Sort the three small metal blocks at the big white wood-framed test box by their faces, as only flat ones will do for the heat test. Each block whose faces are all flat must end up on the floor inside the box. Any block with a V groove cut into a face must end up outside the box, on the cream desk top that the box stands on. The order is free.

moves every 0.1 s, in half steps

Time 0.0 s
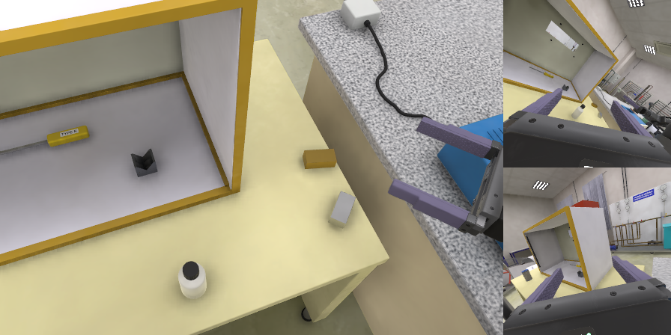C559 R562620332414507551551501586110e635562233 L448624239524507597589458481110e442541143

R500500500500500500488
R499502502499502497500
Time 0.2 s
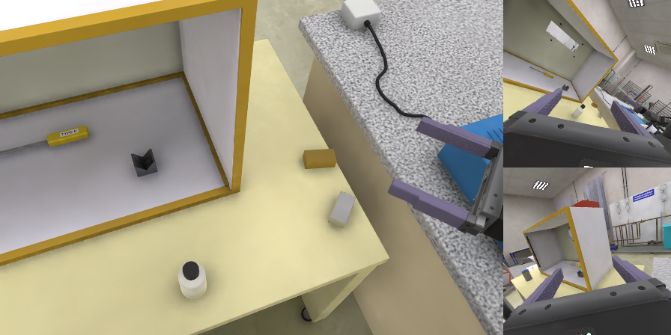C559 R562620332414507551551501586110e635562233 L448624239524507597589458481110e442541143

R500506504498502496500
R498514511495504493500
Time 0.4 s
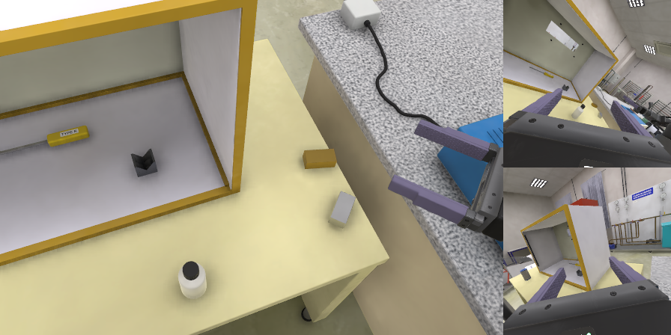C559 R562621333415510552552501585098e635562234 L448624239524507597589458481110e442541143

R499522518492508486500
R497530526488514481500
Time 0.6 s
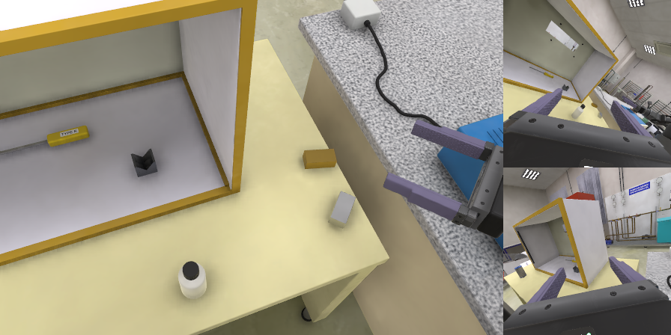C559 R562624335418517554555501583098e635560235 L448624239524507597589458481110e442541143

R496536530484516477500
R495540529482518476500
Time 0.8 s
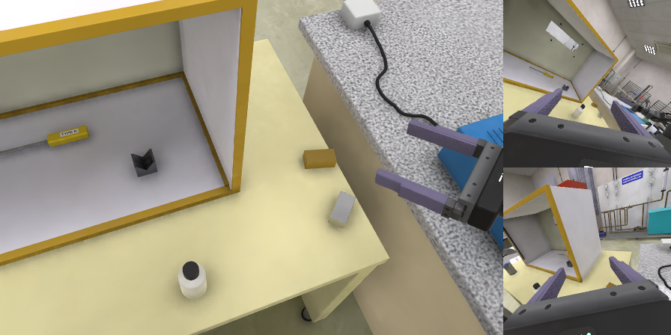C559 R561628339423528558560501580098e634557236 L448624239524507597589458481110e442541143

R495542529480518475500
R494544531481520477500
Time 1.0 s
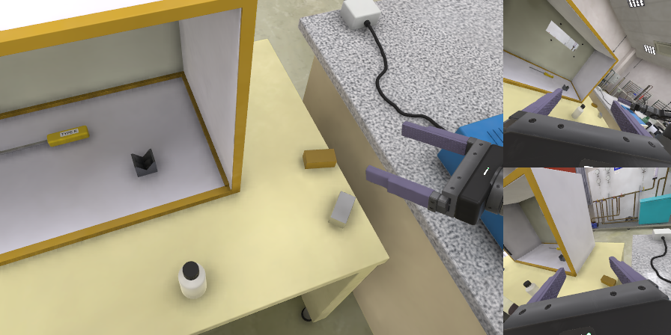C559 R560633342430539560566501575098e633555239 L448624239524507597589458481110e442541143

R493548533483524478500
R490554533483526481500
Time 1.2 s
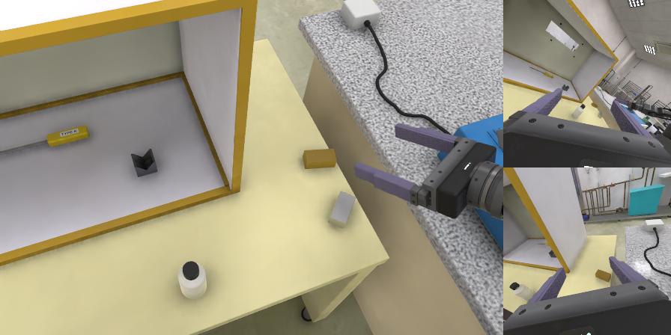C559 R559639346439548564573500569098e634557241 L448624239524507597588458481110e442541143

R485560533483530485500
R482564531487532490500e528652512
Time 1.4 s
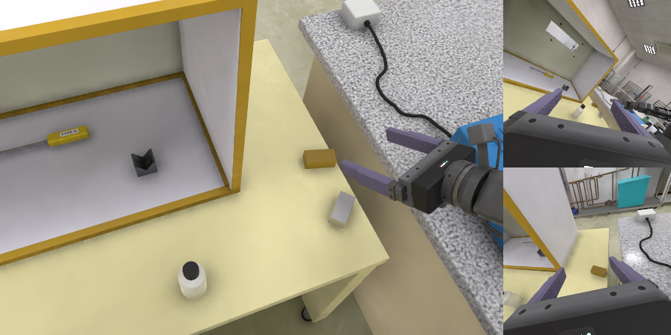C559 R557646350449554567580501560098e637568243 L448624239524507597589458481110e442541143

R481566528491534492500e514660520 Le501500498
R482566531492536493500e497636540
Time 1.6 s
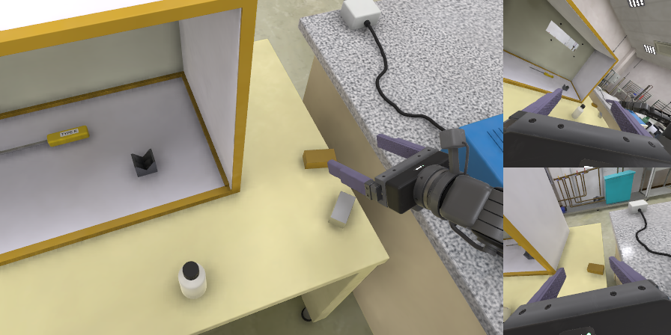C559 R555653353459557571587501549098e639585245 L448624239524507597589458481110e442541143

R482564531496538495500e486590568
R483564529497538498500e479552587
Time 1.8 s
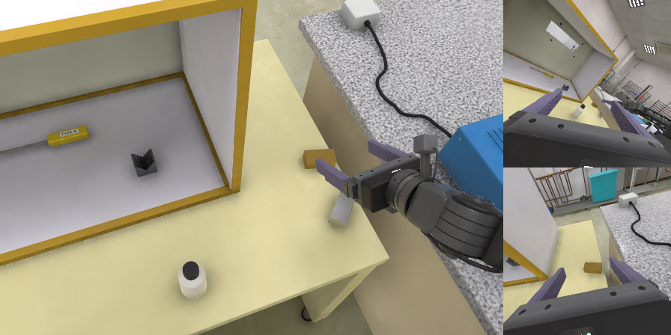C559 R553660356470559575593500537098e637596252 L448624239524507597589458481110e442541143

R486562529498536499500e470534599
R487556527498534499500e468526595
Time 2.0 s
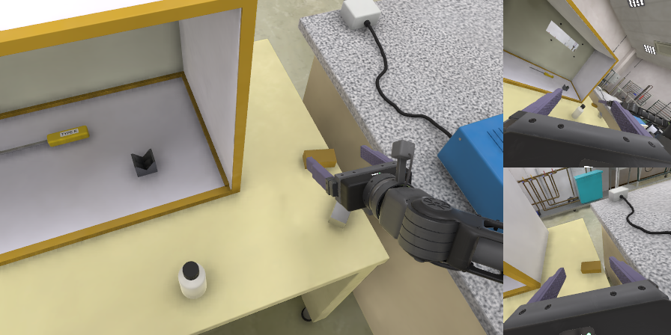C559 R551667359480559578597501524098e634600263 L448624239524507597589458481110e442541143

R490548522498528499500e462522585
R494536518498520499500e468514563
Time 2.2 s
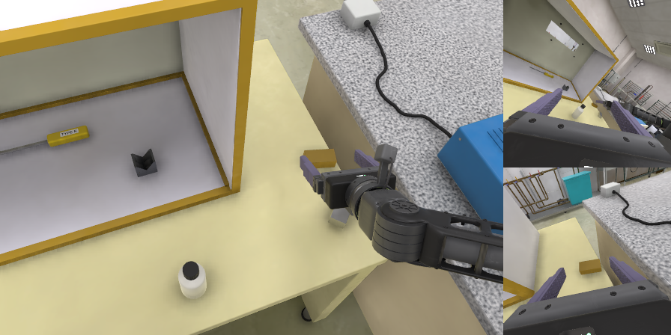C559 R550672362488559579599501515098e630603272 L448624239524507597589458481110e442541143

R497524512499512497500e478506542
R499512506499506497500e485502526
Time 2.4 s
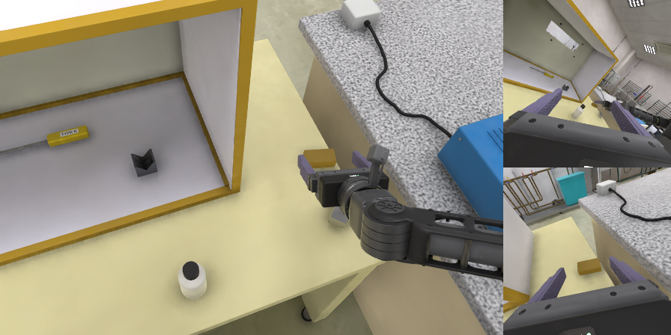C559 R549675363491560580599500511098e628604277 L448624239524507597588458481110e442541143

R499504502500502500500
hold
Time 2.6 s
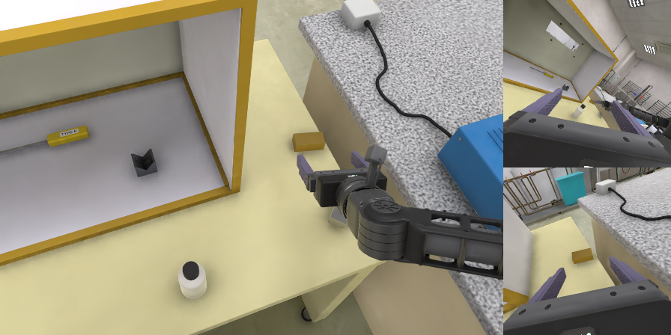C559 R549675363492560580599500510098e627604278 L448624239524507597588458481110e442541143

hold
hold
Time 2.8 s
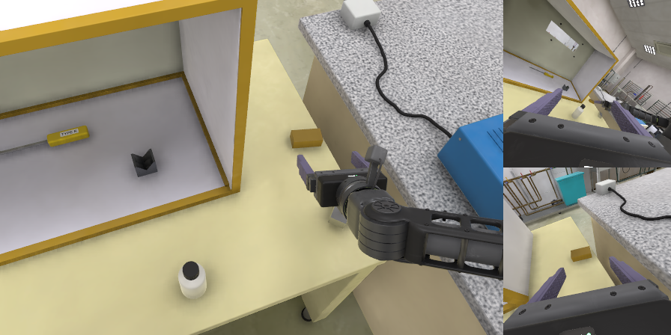C559 R549675363492560580599500510098e627604278 L448624239524507597588458481110e442541143

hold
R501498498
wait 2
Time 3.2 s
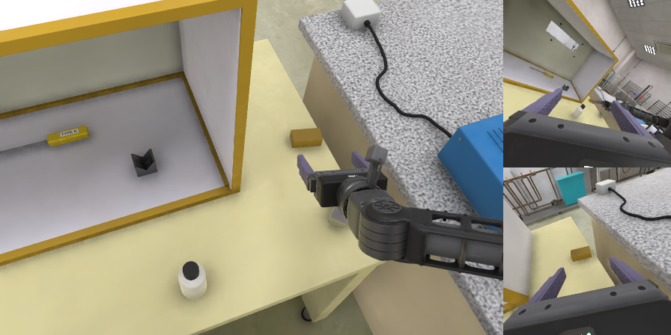C559 R549675363492560580599500510098e627604277 L448624239524507597588458481110e442541143

R497500505e495492513
R491504516e488486528
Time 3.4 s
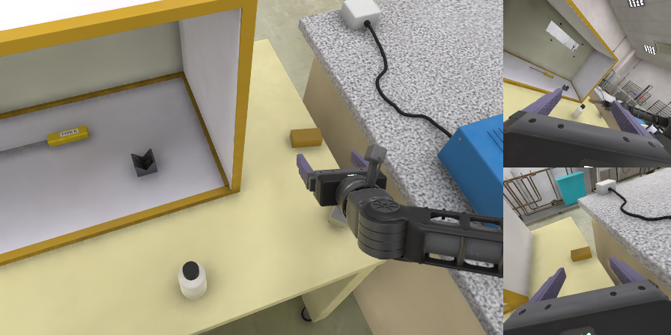C559 R549675364492560580599500510098e627603278 L448624239524507597588458481110e442541143

R484508532502498501500e477482544
R477514547e465476560
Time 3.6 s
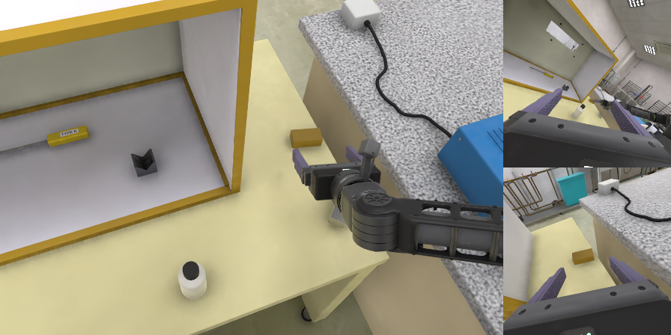C559 R547676369491559580599500511098e625601283 L448624239524507597588458481110e442541143

R475522562502498501500e452466574
R478528573503498499500e445464574
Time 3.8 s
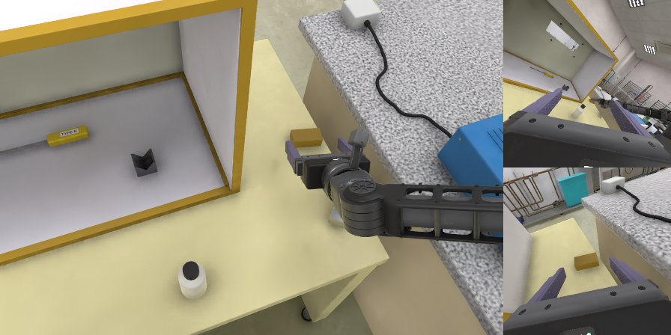C559 R544679376490558581599500512098e620598291 L448624239524507597588458481110e442541143

R485532565e446476561
R492532549500500500480e457490542
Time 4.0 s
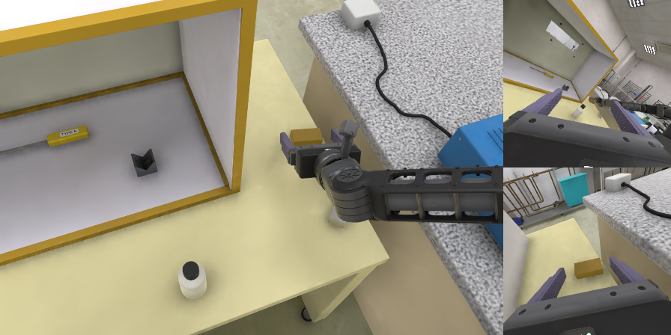C559 R543683383490558581599500512098e613595298 L448624239524507597588458481110e442541143

R498526531e474506522
R500516516e489510507
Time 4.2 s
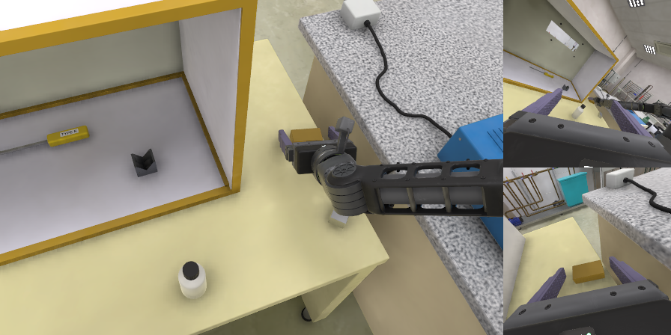C559 R543686387490558581599500512094e610596301 L448624239524507597588458481110e442541143

R500506504e496504502
R500500500
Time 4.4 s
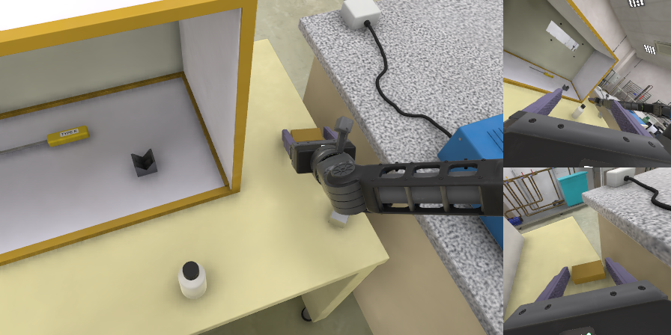C559 R542687387490558581599500512078e610597301 L448624239524507597588458481110e442541143

hold
R501498498500500500460
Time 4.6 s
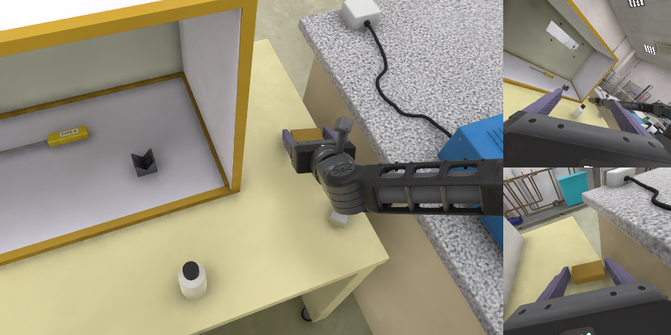C559 R542687387490558581599500512074e609597301 L448624239524507597588458481110e442541143

R501498498500500500460
R501498498502500501460
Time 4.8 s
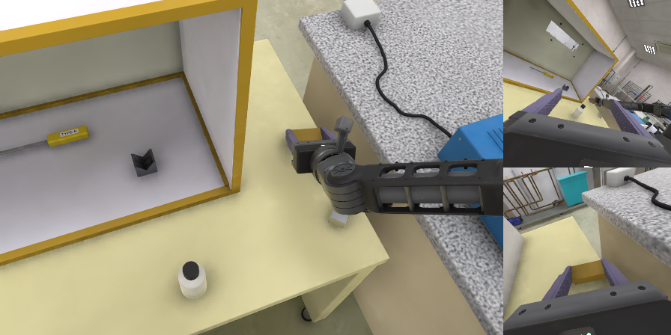C559 R542687387490558581599500512064e609597301 L448624239525507597588458481110e442541143

R501498498502500501490
R499496497500500500490
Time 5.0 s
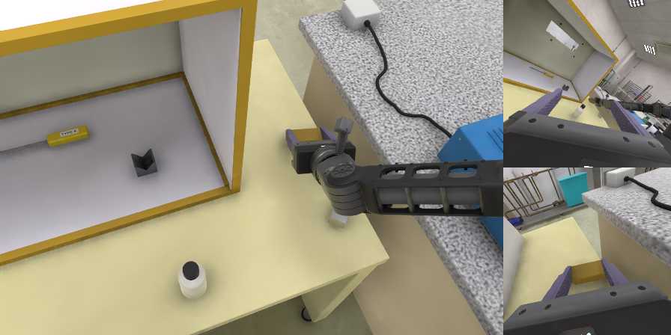C559 R542687387490558581599500512064e610597301 L448624239524507597588458481110e442541143

R500490493500500500490
R497480485500498500500
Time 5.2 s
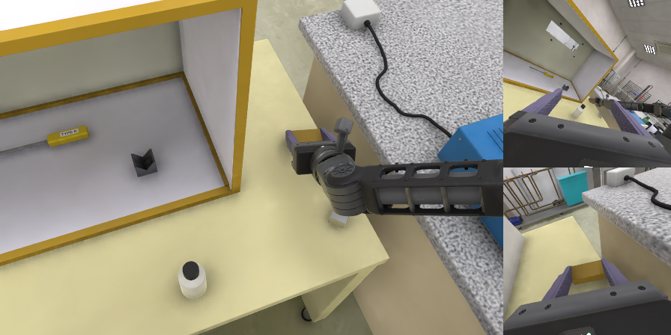C559 R542687386490558581599500512064e610597301 L448624239525507597588458481110e442541143

R492466465502494501500
R486462441502490501500 L500498496
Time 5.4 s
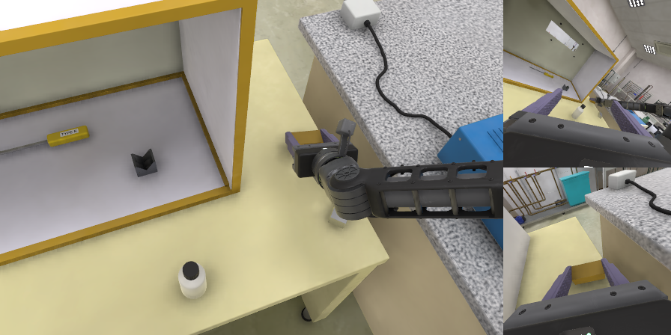C559 R541683381488558580599500515064e612594300 L448624239525507597588458481110e442541143

R476462419502486501500e525472480
R464462407503484499500e522476483
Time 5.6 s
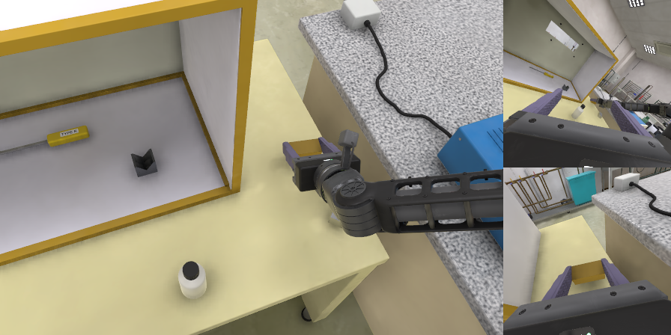C559 R538679372483558580598500521064e615591298 L448624239525507597588458481110e442541143

R454468404502482501500e514482487
R444470405500480500500e508488493
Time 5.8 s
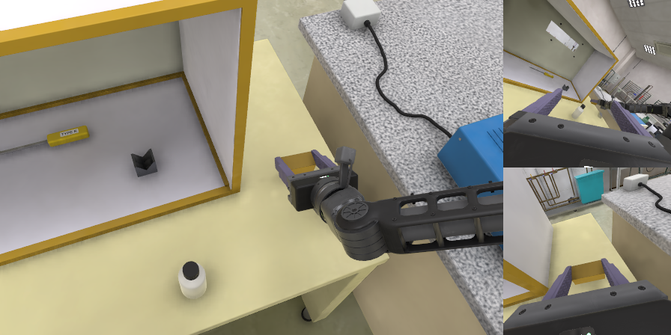C559 R533676362478558579596500527064e616589296 L448624239525507597588458481110e442541143

R437470410500480500500e496496502
R429470415500480500500e486500513
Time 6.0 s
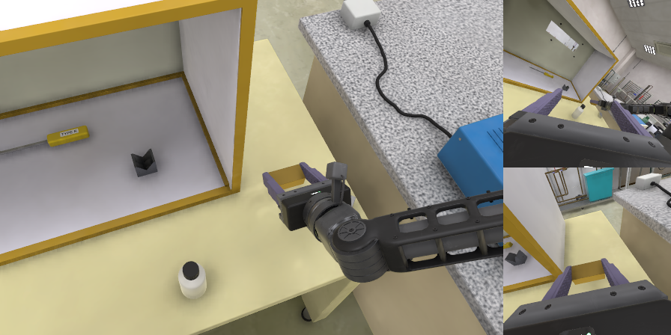C559 R526673352472558577594500534064e616589296 L448624239525507597588458481110e442541143

R420470423500480500500e475506523
R410470432500480500500e465510533
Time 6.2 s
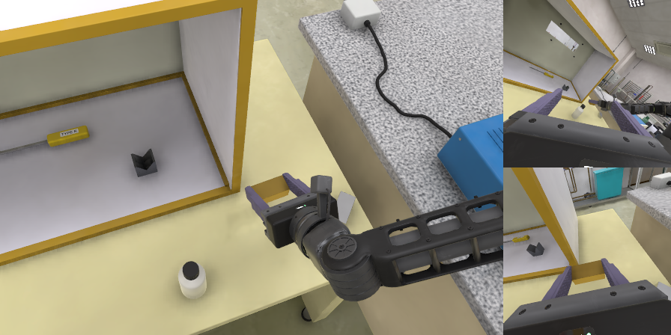C559 R517670344467558574591500541064e614589299 L448624239525507597588458481110e442541143

R403468444500478500500e453512537
R399470455500478500500e446512541
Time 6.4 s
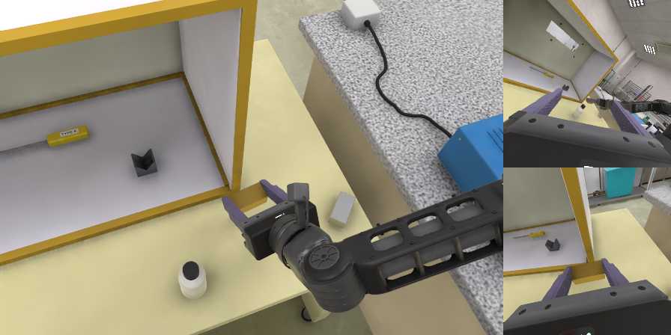C559 R506667338461559571587499549064e609591303 L448624239524507597588458481110e442541143

R394472468499478502500e435512541
R392476479499480502500e424502544
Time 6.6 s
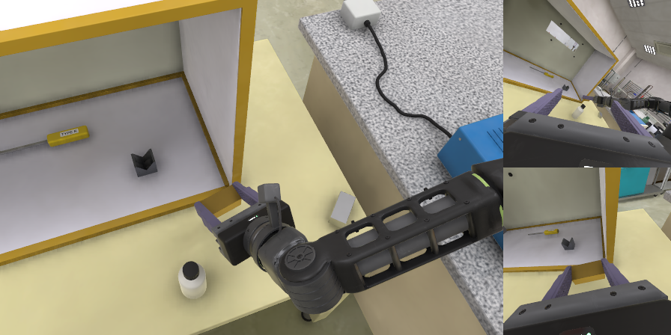C559 R494665336455559567583500555064e602592308 L448624239524507597588458481110e442541143

R391480488500480500500e410476547
R390484498502478501500e412474539
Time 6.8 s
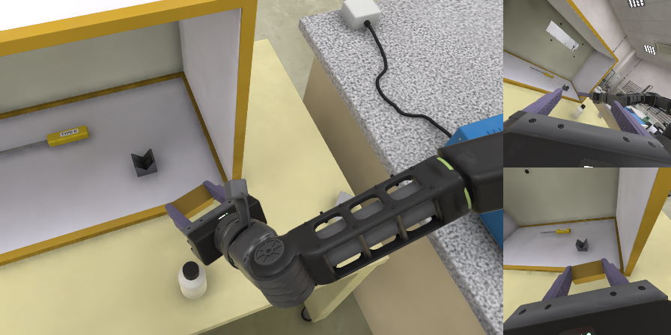C559 R481663335450559564579500562064e591590313 L448624239524507597588458481110e442541143

R391492508502478501500e421488528
R394500515500480500500
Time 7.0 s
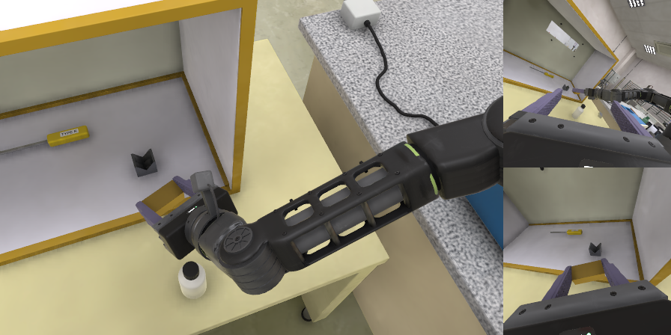C559 R469664336446559560574500568064e582589316 L448625239524507597588458481110e442541143

R395506522499480502500
R398514528501480503500e437518509
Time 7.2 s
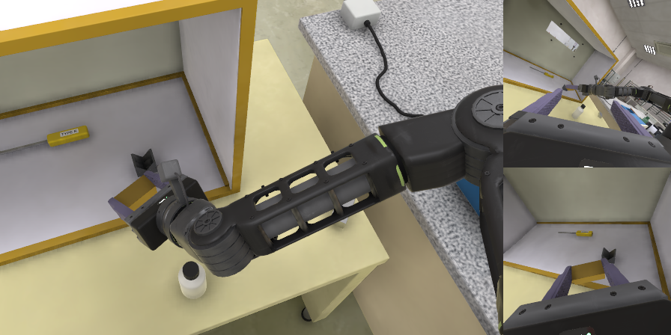C559 R457665339441559555568500573064e575590318 L448624239524507597588458481110e442541143

R406526534502482504500e432526505
R414536536502484501500e434528501
